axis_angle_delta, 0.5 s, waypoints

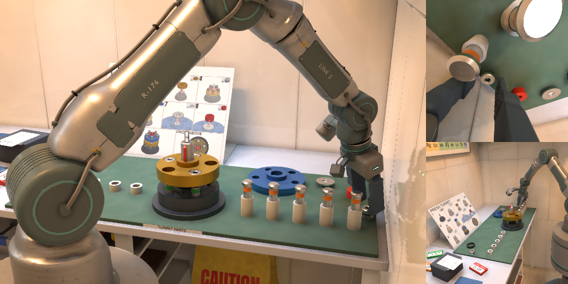R 640 -304 49, 32 -6 -95, 55 83 13, 40. Base. Camera -405 -563 556, 80 50 -34, 53 -85 -1

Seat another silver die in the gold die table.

position: -0.3 -0.2 -1.5; rotation: -0.58 0.50 -0.64 0.2; gripper: 1.9
base: 0.0 0.0 0.0
